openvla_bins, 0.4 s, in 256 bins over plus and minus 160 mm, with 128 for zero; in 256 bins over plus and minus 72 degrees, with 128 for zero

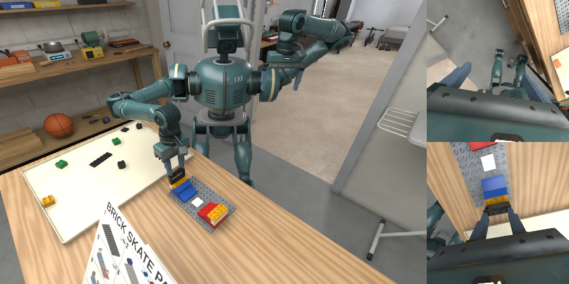R -132 91 739, 1 80 60, -69 44 -58, 41. L 242 -203 775, 1 80 60, -100 1 0, 110. Base. Camera 626, 0 -80 -60

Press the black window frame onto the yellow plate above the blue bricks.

128 132 131 128 128 128 88 128 128 128 128 128 128 255 128 128 128
